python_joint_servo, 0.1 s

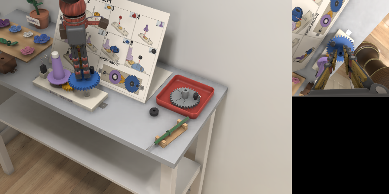R joints 16 22 30 88 0 40 -135, 596 -162 125, 0 0 -100, -87 -49 0, 20. Torso joints 254. Base. Camera -199 -692 873, 68 27 -68, 37 -93 0
arm.servo_j([0.279, 0.389, 0.520, 1.538, -0.003, 0.691, -2.365])
arm.gripper.move(0.020)
torso.move(0.254)
base.move(0.000, 0.000, 0.000)

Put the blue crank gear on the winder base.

arm.servo_j([0.279, 0.395, 0.520, 1.534, -0.004, 0.690, -2.364])
arm.gripper.move(0.010)
